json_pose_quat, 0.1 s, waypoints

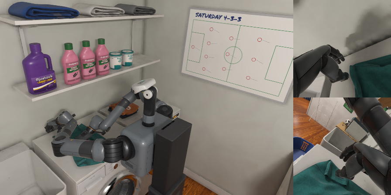R 457 170 81, 2 26 -97, 8 96 26, 40, tips 17 18 124, 26 75 125, 6 75 125, -15 75 121. L 780 170 79, 17 6 -98, -93 -31 -18, 41, tips 16 -18 123, 26 -76 125, 6 -76 125, -15 -76 121. Base. Camera -490 715 1013, 55 -70 -45, -77 -64 6
{"right": {"position": [0.457, 0.170, 0.081], "rotation": [0.003, 0.040, 0.991, 0.129], "gripper": 0.040, "thumb": [0.017, 0.018, 0.124], "index": [0.026, 0.075, 0.125], "middle": [0.006, 0.075, 0.125], "ring": [-0.015, 0.075, 0.121]}, "left": {"position": [0.780, 0.170, 0.079], "rotation": [0.073, -0.806, 0.584, -0.053], "gripper": 0.041, "thumb": [0.016, -0.018, 0.123], "index": [0.026, -0.076, 0.125], "middle": [0.006, -0.076, 0.125], "ring": [-0.015, -0.076, 0.121]}, "base": [0.000, 0.000, 0.000]}

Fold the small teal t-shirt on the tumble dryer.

{"right": {"position": [0.458, 0.174, 0.077], "rotation": [0.004, 0.038, 0.991, 0.130]}, "left": {"position": [0.783, 0.169, 0.077], "rotation": [0.068, -0.812, 0.577, -0.054], "gripper": 0.040, "index": [0.026, -0.075, 0.125], "middle": [0.006, -0.075, 0.125], "ring": [-0.015, -0.075, 0.121]}}
